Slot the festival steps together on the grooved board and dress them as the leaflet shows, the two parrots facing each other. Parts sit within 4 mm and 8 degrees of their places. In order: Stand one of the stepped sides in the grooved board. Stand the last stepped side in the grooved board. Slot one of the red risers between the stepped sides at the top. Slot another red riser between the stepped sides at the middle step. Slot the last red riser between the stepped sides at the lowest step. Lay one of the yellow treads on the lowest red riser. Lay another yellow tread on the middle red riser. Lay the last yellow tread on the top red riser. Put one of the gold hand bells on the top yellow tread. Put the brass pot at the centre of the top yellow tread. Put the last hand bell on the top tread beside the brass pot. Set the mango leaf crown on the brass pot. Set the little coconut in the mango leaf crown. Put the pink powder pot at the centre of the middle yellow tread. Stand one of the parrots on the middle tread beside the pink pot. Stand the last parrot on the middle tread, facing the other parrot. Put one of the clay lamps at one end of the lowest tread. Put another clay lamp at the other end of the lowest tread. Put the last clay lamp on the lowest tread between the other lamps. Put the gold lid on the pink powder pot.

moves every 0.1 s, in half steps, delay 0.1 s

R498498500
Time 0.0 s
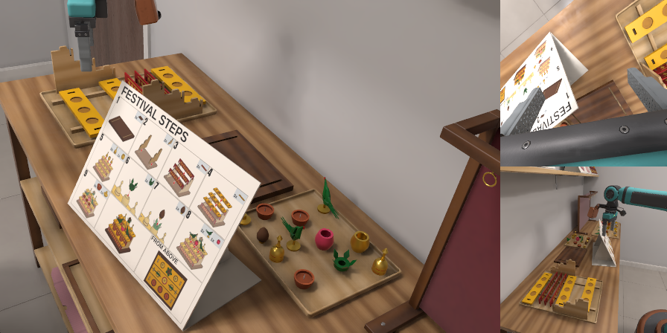C535 R428619502500600500478500598110

E497510
E491535
E482569
E474601
E470620
E470618
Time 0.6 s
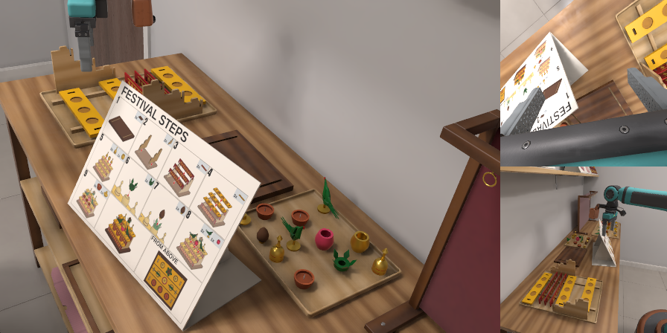C535 R428619502500600500478500598110

E476597
E484562
hold
hold
hold
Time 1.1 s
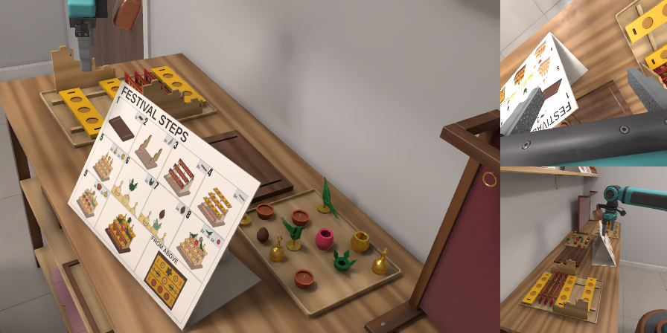C535 R428619502500600500478500598110

hold
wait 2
B501499500
B504495500
B509486500
B516476500
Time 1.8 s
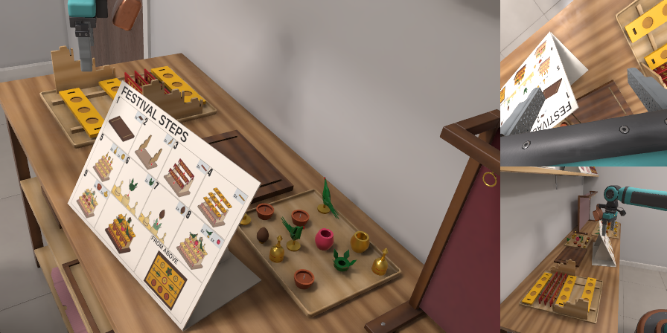C535 R428619502500600500478500598110

B522466500
B528458501
B533451501
B537446501
B539442500
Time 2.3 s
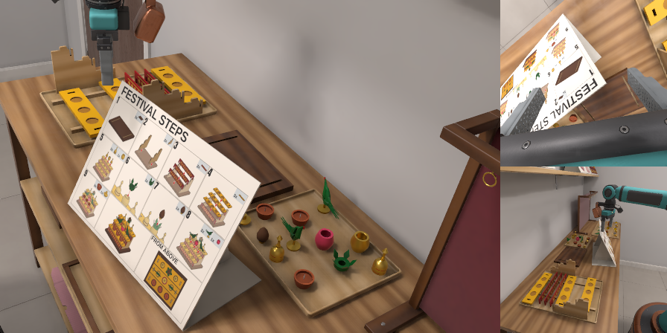C535 R443619488500600500478500598110

B540440500
B541439500
B540441500
B538444501
B534449501
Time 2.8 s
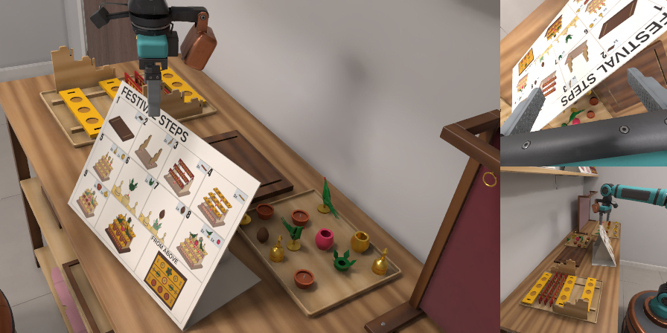C535 R471619461500600500478500598110

B530455500
B525462500
B520471500
B513481500
B506491500
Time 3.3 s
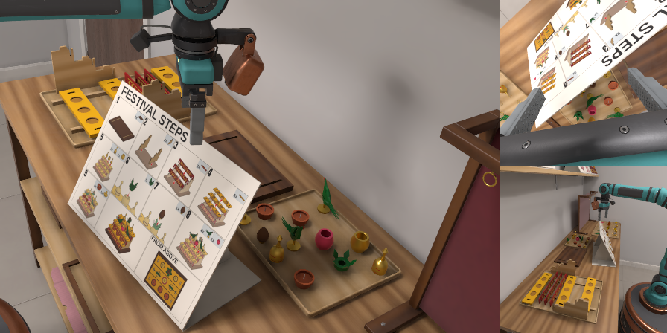C535 R487619446500600500478500598110

hold
hold
hold
hold
hold
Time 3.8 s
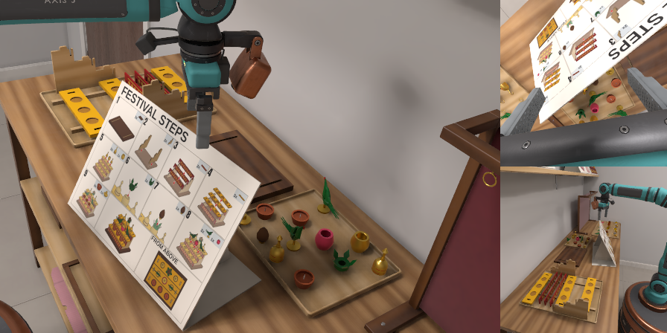C535 R489619445500600500478500598110

hold
R491500523500480500460
R483504547500458500460
R475508578500432500460
R468510597500418500460
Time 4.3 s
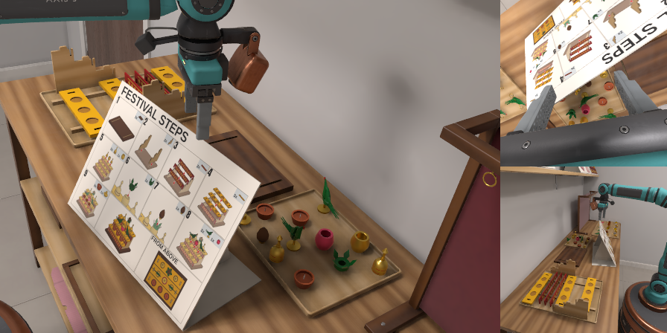C535 R487620450500600500464500593070

R467512608500408500460
R463512612502404501473
R464512611502402501500
R463512612503402500500
R465512611503402501500
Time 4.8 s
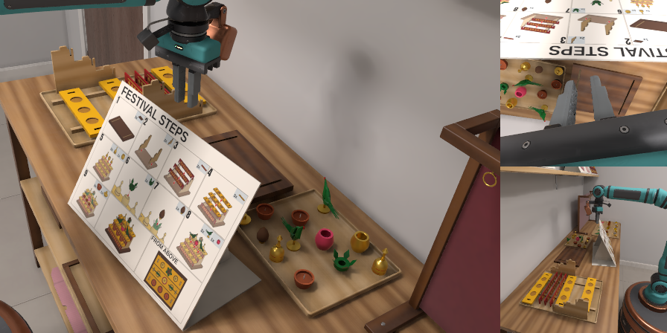C535 R480623475500600499409500541019

R465512612503404501500
R465512612501404502500
R464512611500404500500
R464512611502404500500
R465512610502404500500
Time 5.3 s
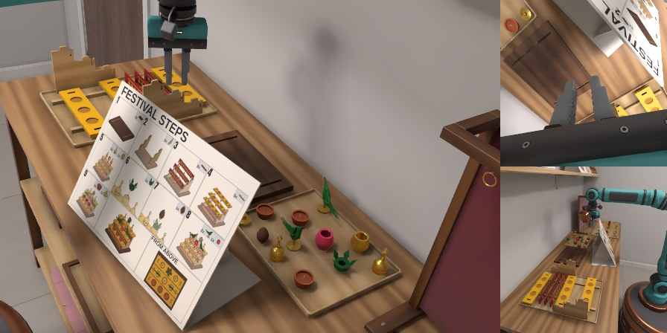C535 R473625498500600499403500476019

R466512611502402501500
R466512610502402501500
R465512610502402501500
R465512610501404501500
R464512609501404502500
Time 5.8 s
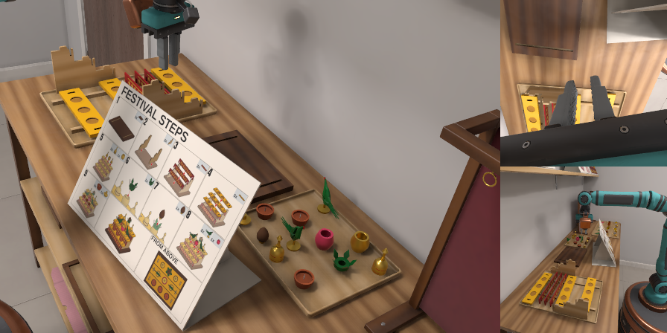C535 R466629522500600500445500417019

R466512611500404500500
R465512610500404500500
R465518610500404500500
R466534605500406502500
R469552598502412500500
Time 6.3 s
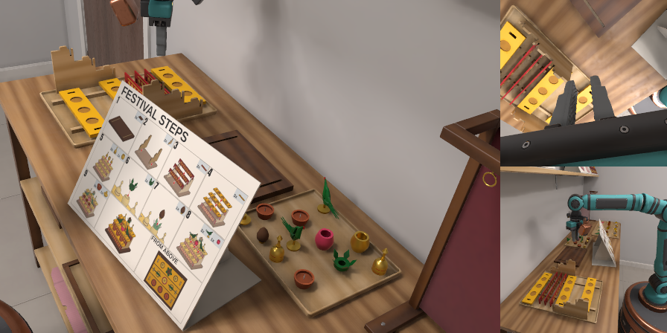C535 R458632547500600499515499401019

R475578576502432500500
R481588553502452501500
R489582526500474500500
R496560511
R497532501
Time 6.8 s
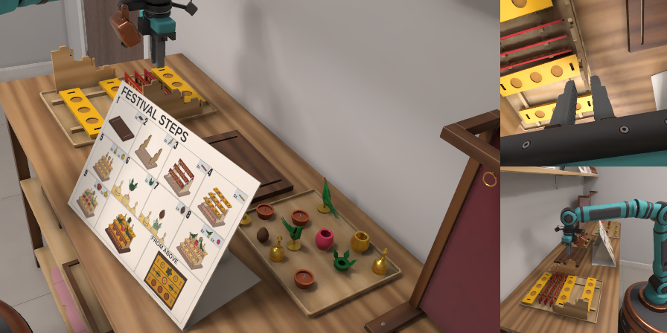C535 R454650561500600499555499416019

R499512497
hold
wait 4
R498496496
R498494496
hold
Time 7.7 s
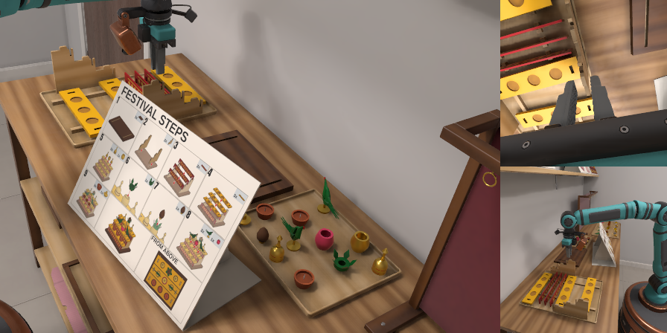C535 R454652561500600499555499416019

R498494496
hold
hold
R495516497502498501500
R491536499502496501500
R491556499
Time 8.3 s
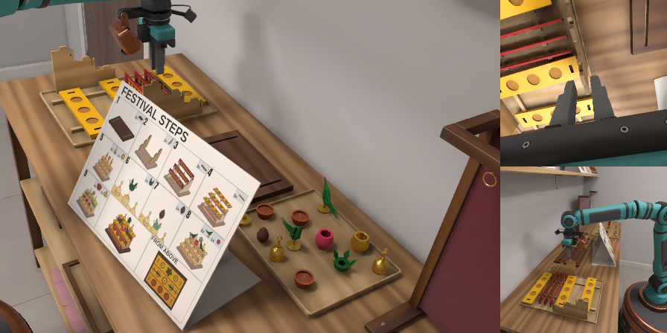C535 R454653560500600500555500417019

R494560498
R497552498
R499538497
R499520497
hold
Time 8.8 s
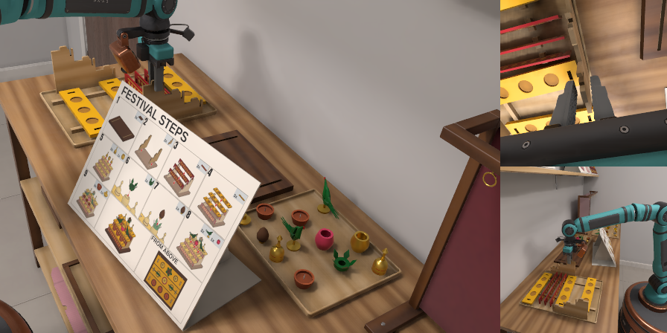C535 R453665561500600500556500417019

hold
hold
R498496499500500500480
hold
hold
hold
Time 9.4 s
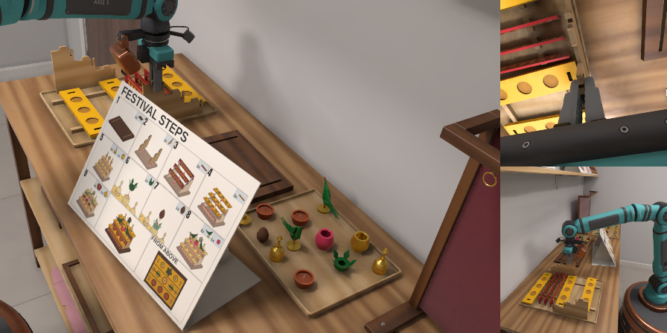C535 R453666561500600500556500417005

R499492497
R499470497
R499442497
R502406494501504498500
R510388490500512500500
R531396472500538500500
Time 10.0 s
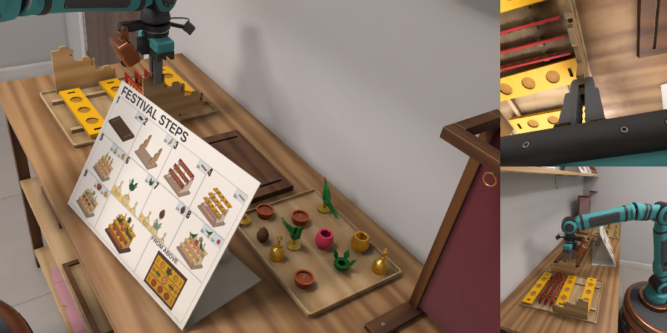C535 R453658560500600500556500417005

R552424455502564501500
R570460441502586501500
R577486437502592501500
R578502436499594502500
R578506437498594502500
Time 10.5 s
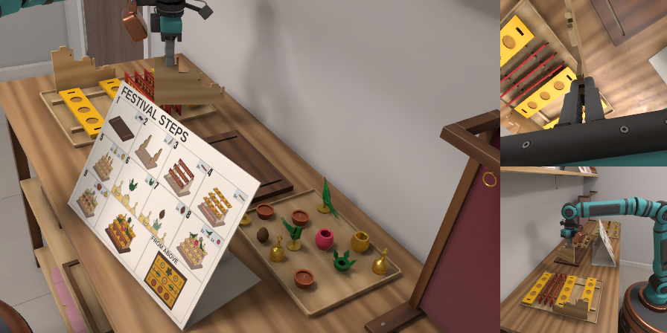C535 R464643552499600501512501401005

R579506435498596502500
R579506436498596500500
R578508435500594500500
R578508437500594500500
R578506437498594501500
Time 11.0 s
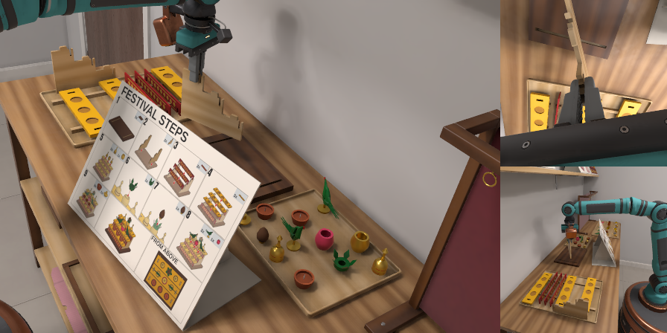C535 R482646538498600501443499418005

R577506436499594501500
R577506436497594503500
R578506435499594502500
R579506435497596501500
R578506435498594501500
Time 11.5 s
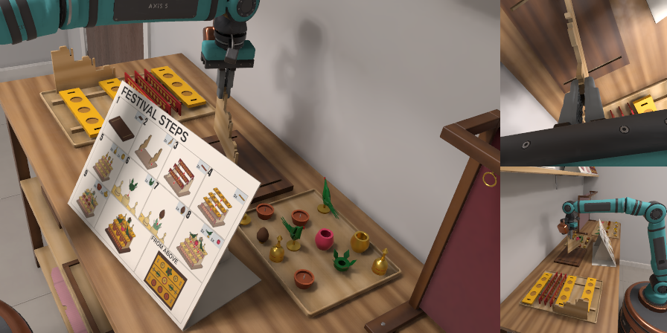C535 R499648525496600502403497476005

R576506437498594502500
R577508436498594502500
R577508436496596503500
R577510435495594504500
R573520441495588503500
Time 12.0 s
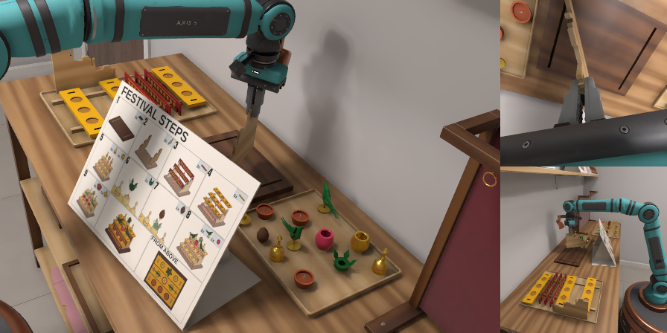C535 R516650511496600503412495547005

R564534448497576502500
R543540464499552501500
R522540479500528500500
R506524492498510499500
hold
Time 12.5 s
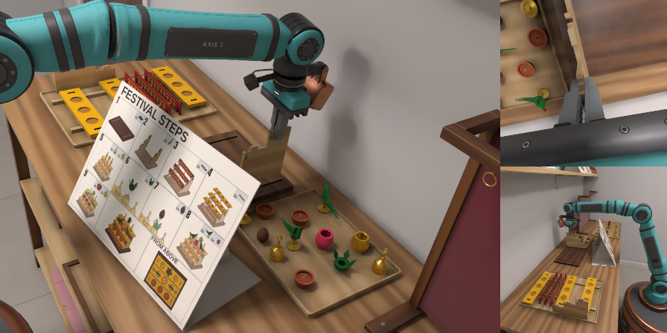C535 R529657501495600503446494584005

R498500499
R499498497
hold
hold
R498500499
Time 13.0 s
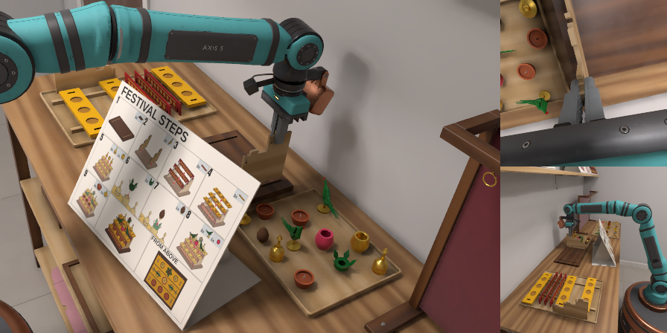C535 R529659501495600503447495585005

R500504500
R500508500
R500510500
R498508499
R498506499
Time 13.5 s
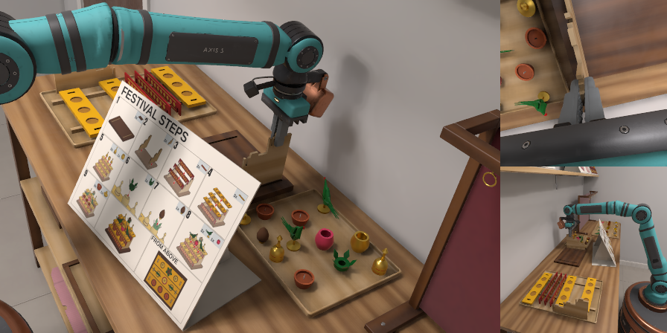C535 R530661501495600503447495585005

R499504497
R500504496
R503502495
R503500495
R505498496
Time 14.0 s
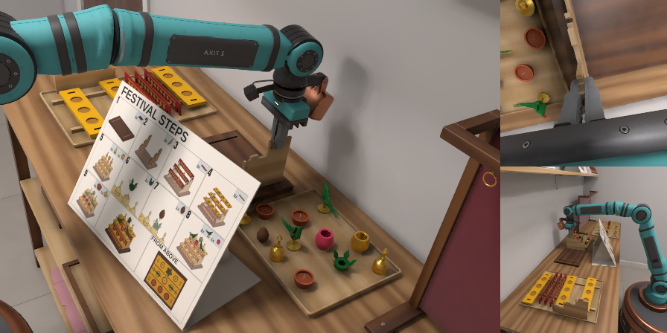C535 R530662501495600503447495585005

R505498496
R503500499498500496500
R498500503495500492500
R492502505495500490500
R490502505495500490500
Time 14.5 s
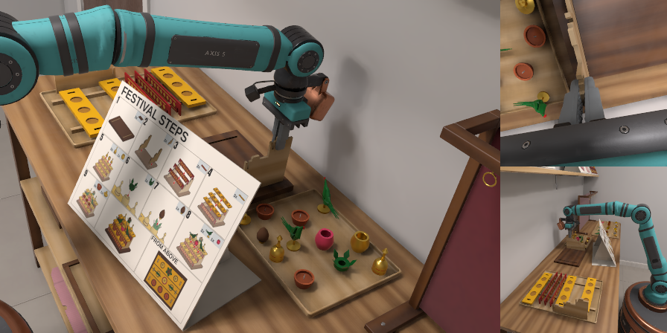C535 R530663502496600501447497585005

R492504502
R493504500
R494504498
R497506498
R497504498
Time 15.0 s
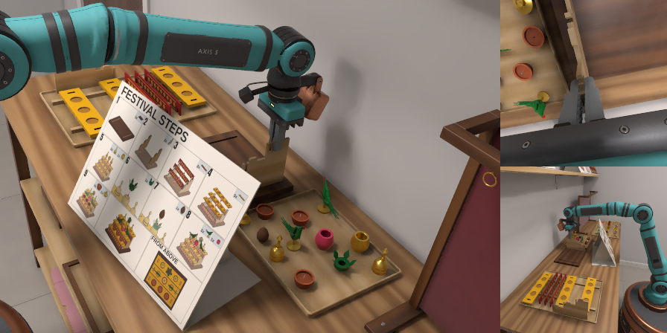C535 R529665502500600500447500585005

hold
R497500498
hold
R498500499500500500500
hold
hold
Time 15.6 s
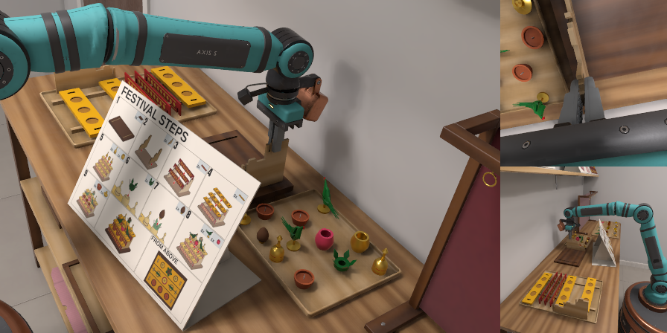C535 R529665502501600500447500585005

R499500497500500500515
hold
hold
hold
R498488499
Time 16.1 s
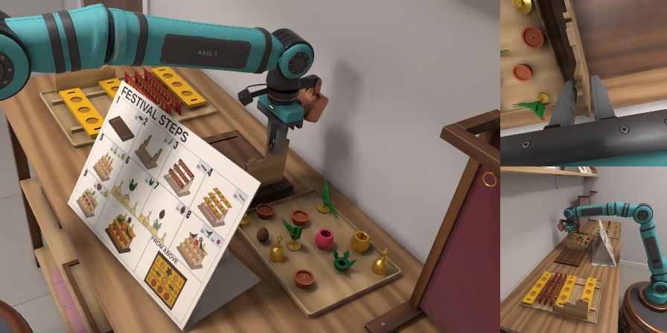C535 R529666502500600500447501585020

R498462499
R498430499
R497396498
R492376502500496500500
R478372512500488500500
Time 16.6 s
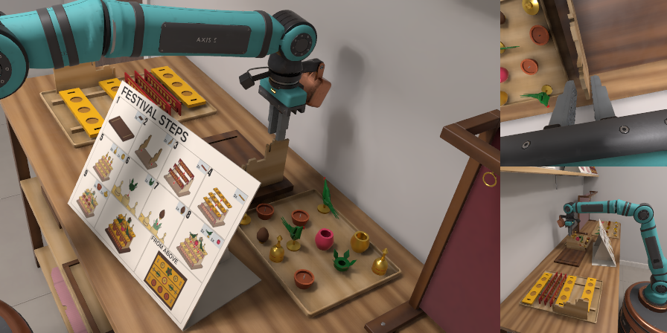C535 R529653502501600500447501585020

R458384525500474500500
R427416545500456500500
R405452560500442500500
R390484570500432500500
R388502572500430500500
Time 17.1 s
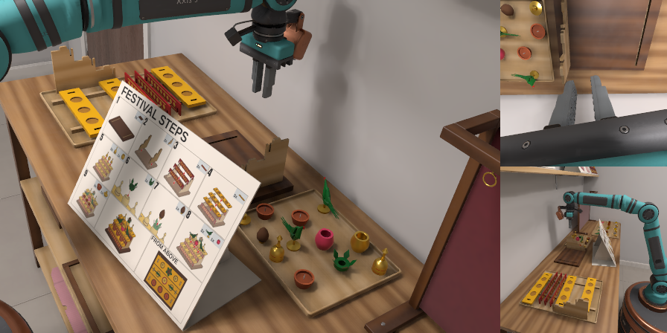C535 R513634513501600500422501562020

R385510571501428502500
R385514573501430502500
R384514573501430502500
R386514573501430502500
R384512572500428502500
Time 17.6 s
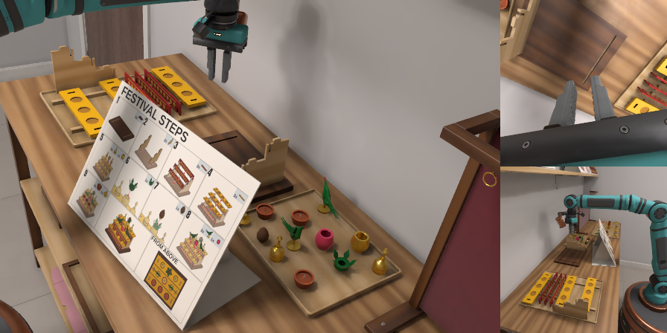C535 R491637527501600500402501519020

R385514572500428500500
R384514573500430500500
R385514572500430500500
R388512574500430502500
R387512574501430503500
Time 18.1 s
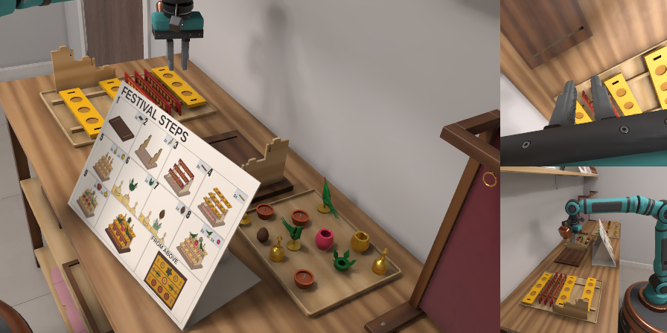C535 R464641545501600499408501460020

R385512574501430503500
R385514573502430501500
R384514572502428501500
R386514573501430501500
R387514574501430501500
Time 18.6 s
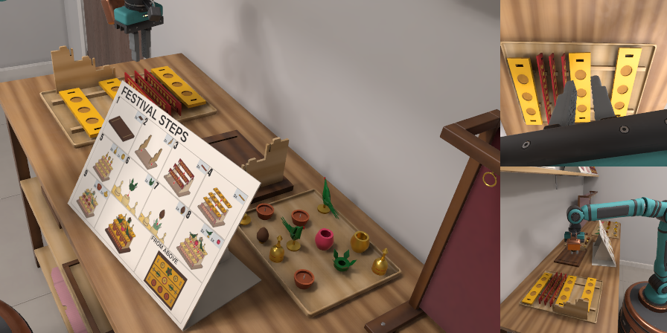C535 R441644560501600500438500422020

R386514574500430500500
R386514574500428500500
R386512573501428502500
R386512572501430502500
R386512574500430502500
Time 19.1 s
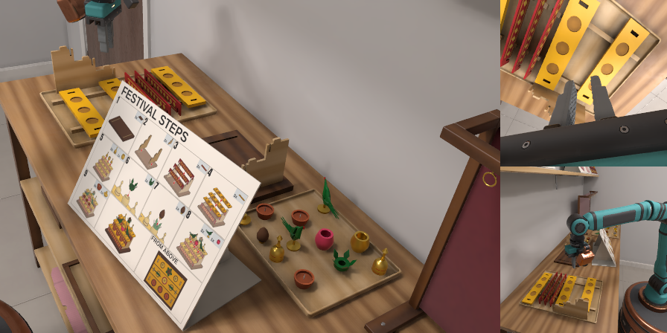C535 R417647576501600500487500401020

R385514573500430502500
R386514573500430502500
R391512570500432502500
R400510563500440500500
R423508548500452500500
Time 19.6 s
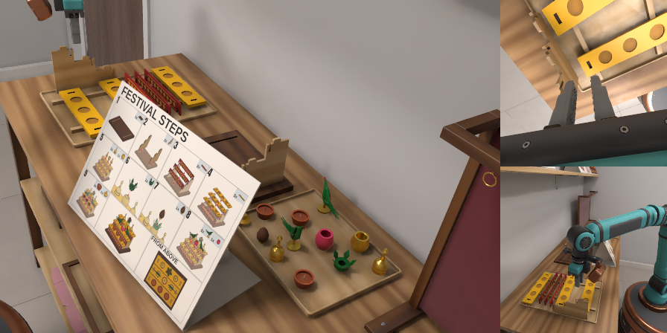C535 R392651593500600500539500408020

R445504531502468501500
R473500515502482501500
R488498504
hold
hold
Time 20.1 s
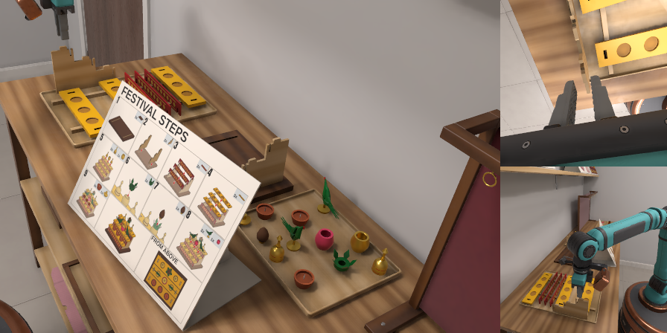C535 R383652598500600500556500417020

R499516497
R499536497
R501558498
R500560500
R498554499
R497538498
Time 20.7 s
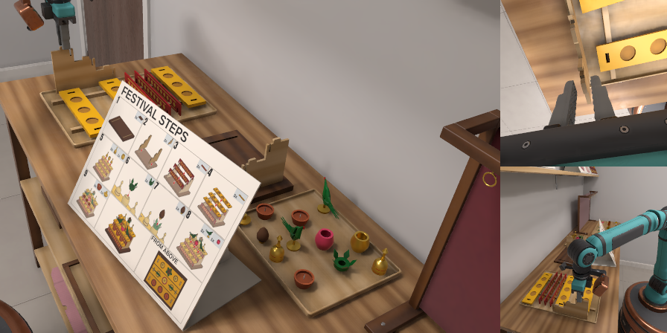C535 R384662599500600500556500417020

R498520496
R499506497
hold
hold
hold
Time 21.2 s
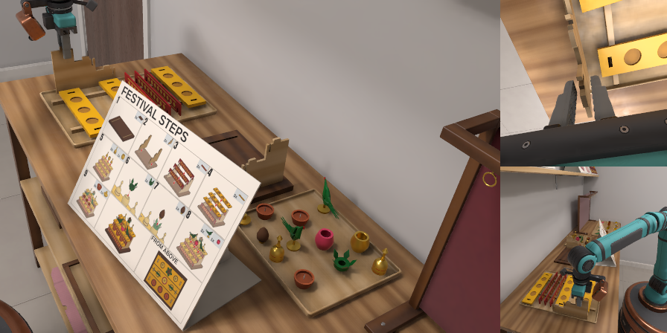C535 R384666598500600500556500417020

R498498499500500500480
hold
hold
hold
R499482497
R499456497
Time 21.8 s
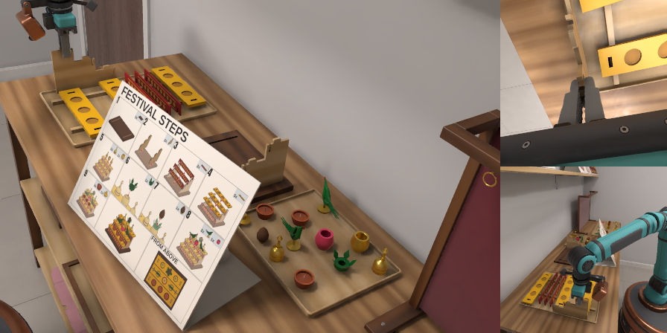C535 R384666599500600500556500417005

R501420496500502500500
R504390493500506500500
R527390485500524500500
R560410470502548501500
R593448456502572501500
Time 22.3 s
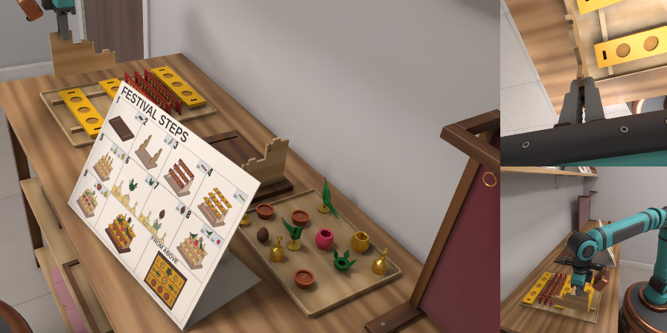C535 R385650598500600500553500415005

R612480447501586503500
R619502444499592502500
R621510443500594502500
R621510443500594500500
R620508443500594500500
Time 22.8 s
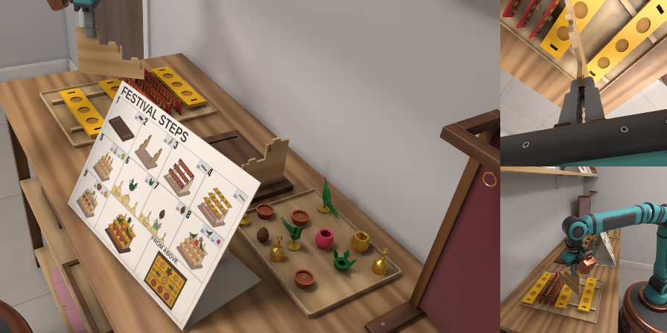C535 R408645588498600501493500400005

R621510443498594500500
R620510444498594501500
R619510443498594501500
R621510444498594501500
R620510444499594501500
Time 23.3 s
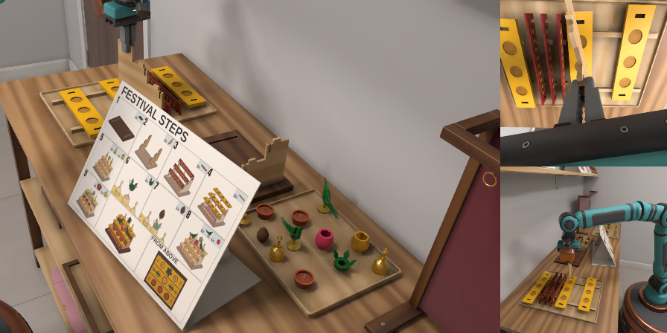C535 R435648576497600501429499430005

R620510444499594502500
R620510444497592501500
R620510443497592501500
R620512443496592501500
R620510443496594502500
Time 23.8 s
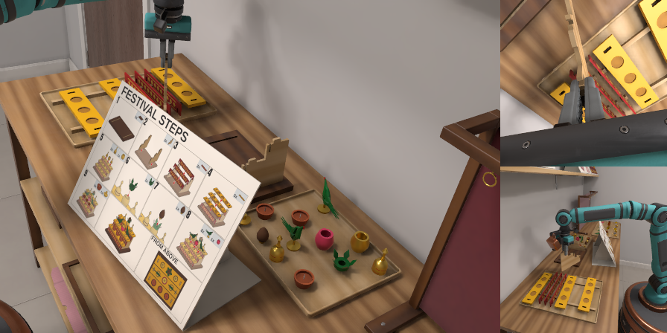C535 R462651564496600502400496494005

R620510444496594502500
R620510444497594503500
R618512445496592501500
R613512447497588502500
R591518457496570501500
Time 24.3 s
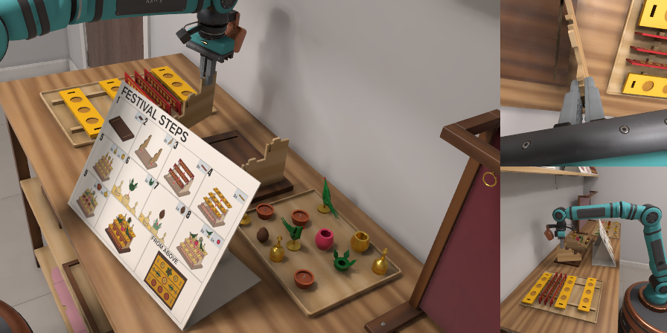C535 R488654552495600503421494561005

R559524471497546500500
R527524485497522500500
R507514493
R502504497500502500500
hold
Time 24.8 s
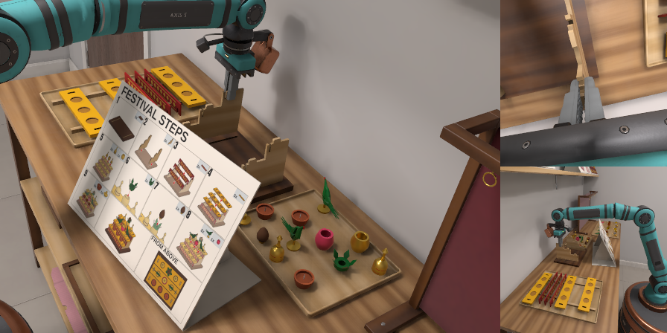C535 R501659546494600502447495585005

hold
hold
R498500499
R497504498
R498508496
R498508496
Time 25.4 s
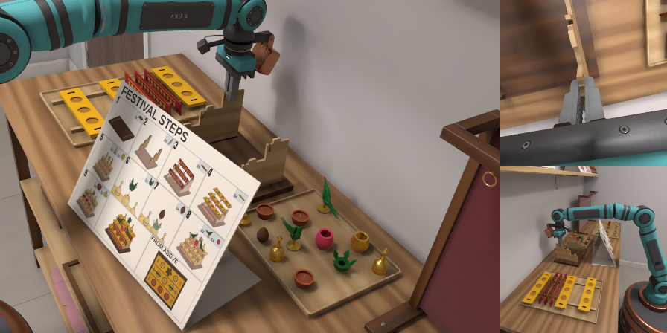C535 R501660546495600503447495585005

R499508497
R498508499
R499506497
R499504497
R500500496
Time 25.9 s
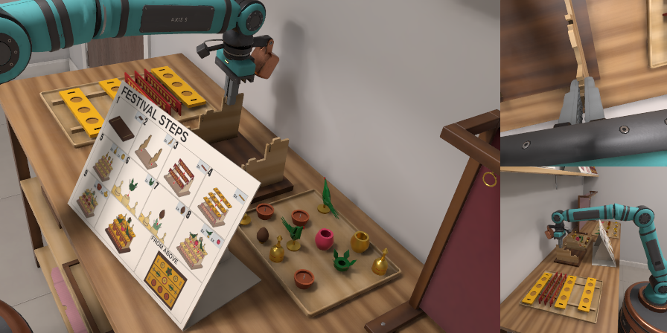C535 R501662546495600502447495585005

R503500495
R506500494
R508502495
R504500498498500499500
R499500502496500495500
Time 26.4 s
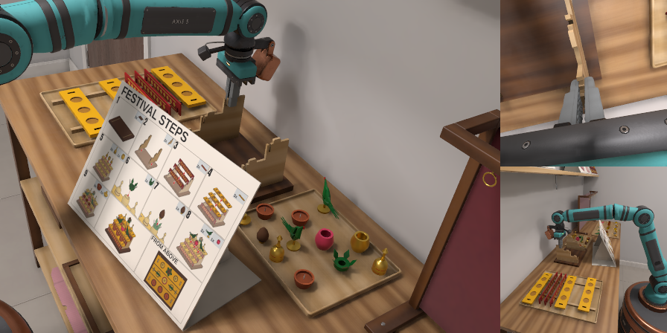C535 R502663545494600503447495584005

R495500504495500492500
R492500505495500490500
R491502504496500491500
R492502502
R494506498
